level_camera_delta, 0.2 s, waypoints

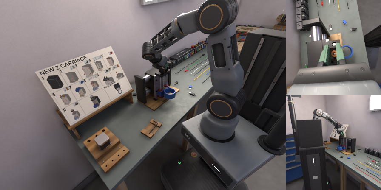R 104 377 786, 49 70 51, 71 1 -70, 17. Base. Camera 637, -5 61 79, 100 8 0

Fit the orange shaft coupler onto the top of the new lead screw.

R501499499499501500510 B501500500
